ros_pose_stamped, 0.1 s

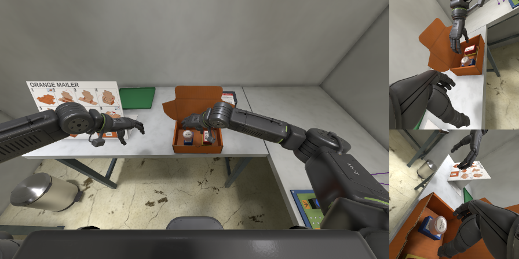R 500 7 976, 28 -1 -96, 30 95 7, 68, tips 13 -1 105, 18 79 105, 3 80 105, -10 80 102, -23 78 91. L 432 249 1016, 0 0 -100, -71 71 0, 66, tips 12 0 105, 18 -79 105, 3 -78 105, -11 -79 102, -23 -80 90. Base. Head 0 52. Camera 129 1 1450, 62 0 -78, 0 -100 0
right_pose: {position: {x: 0.4998, y: 0.0067, z: 0.9757}, orientation: {x: 0.157, y: 0.977, z: 0.015, w: 0.141}}
right_gripper: {position: 0.0683}
right_thumb: {thumb_x: 0.0126, thumb_y: -0.0014, thumb_z: 0.1046}
right_index: {index_x: 0.0177, index_y: 0.0795, index_z: 0.1053}
right_middle: {middle_x: 0.0029, middle_y: 0.0797, middle_z: 0.1053}
right_ring: {ring_x: -0.0104, ring_y: 0.0802, ring_z: 0.1022}
right_little: {little_x: -0.0228, little_y: 0.0776, little_z: 0.0907}
left_pose: {position: {x: 0.4318, y: 0.2489, z: 1.0162}, orientation: {x: -0.384, y: 0.923, z: 0.001, w: 0.001}}
left_gripper: {position: 0.0659}
left_thumb: {thumb_x: 0.0122, thumb_y: -0.0002, thumb_z: 0.1047}
left_index: {index_x: 0.0176, index_y: -0.0789, index_z: 0.1053}
left_middle: {middle_x: 0.0032, middle_y: -0.0785, middle_z: 0.1049}
left_ring: {ring_x: -0.0107, ring_y: -0.0788, ring_z: 0.1022}
left_little: {little_x: -0.0231, little_y: -0.0798, little_z: 0.0899}
base: {forward: 0.0000, left: 0.0000, turn_left: 0.000}
head: {pan: -0.001, tilt: 0.900}

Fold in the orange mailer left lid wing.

right_pose: {position: {x: 0.4882, y: -0.0080, z: 0.9807}, orientation: {x: 0.234, y: 0.969, z: 0.025, w: 0.077}}
right_gripper: {position: 0.0684}
right_thumb: {thumb_x: 0.0127, thumb_y: -0.0013, thumb_z: 0.1046}
right_index: {index_x: 0.0177, index_y: 0.0802, index_z: 0.1052}
right_middle: {middle_x: 0.0030, middle_y: 0.0803, middle_z: 0.1053}
right_ring: {ring_x: -0.0104, ring_y: 0.0796, ring_z: 0.1021}
right_little: {little_x: -0.0229, little_y: 0.0799, little_z: 0.0901}
left_pose: {position: {x: 0.4317, y: 0.2490, z: 1.0160}, orientation: {x: -0.384, y: 0.923, z: 0.002, w: 0.001}}
left_thumb: {thumb_x: 0.0122, thumb_y: -0.0003, thumb_z: 0.1047}
left_index: {index_x: 0.0176, index_y: -0.0791, index_z: 0.1054}
left_ring: {ring_x: -0.0107, ring_y: -0.0790, ring_z: 0.1022}
left_little: {little_x: -0.0230, little_y: -0.0799, little_z: 0.0901}
base: {forward: 0.0001, left: 0.0002, turn_left: 0.000}
